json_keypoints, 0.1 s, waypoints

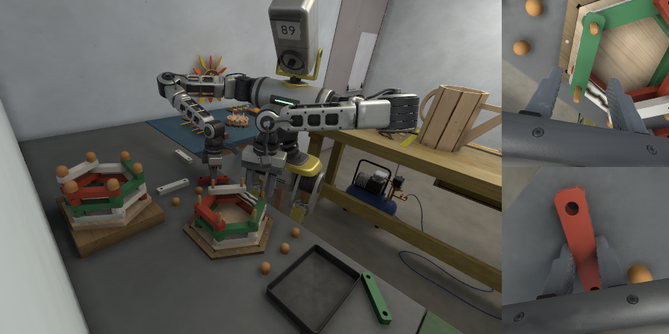R 297 -173 24, 0 0 -100, 69 72 0, 24. L 427 105 160, 0 1 -100, 28 -96 0, 50. Base. Camera 956 367 553, -76 -43 -48, -53 84 9
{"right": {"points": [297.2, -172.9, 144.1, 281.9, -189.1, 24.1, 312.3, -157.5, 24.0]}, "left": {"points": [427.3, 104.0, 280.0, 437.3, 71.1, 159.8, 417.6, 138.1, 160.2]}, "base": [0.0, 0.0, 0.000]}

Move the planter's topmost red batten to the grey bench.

{"right": {"points": [297.0, -173.0, 134.0, 273.1, -198.6, 14.1, 321.0, -147.9, 14.0]}, "left": {"points": [427.3, 105.0, 279.9, 437.3, 71.8, 159.8, 417.6, 138.8, 159.9]}, "base": [0.2, 0.0, 0.000]}
